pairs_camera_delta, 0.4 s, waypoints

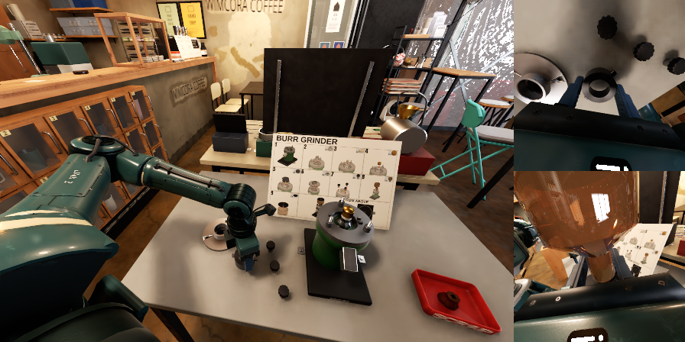R 479 83 253, -78 -36 51, 63 -45 64, 42. L -34 236 511, 1 82 57, 36 53 -77, 57. Base. Head 29 35. Camera 525, 0 -82 -57

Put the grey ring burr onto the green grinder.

R: position x=+0 y=+0 z=+0 rotation rx=+0.1 ry=+0.0 rz=+0.0 grip=-10 | L: position x=+47 y=-119 z=-76 rotation rx=+0.4 ry=-0.7 rz=-0.4 grip=-9 | head pan=-0.1 tilt=-0.1
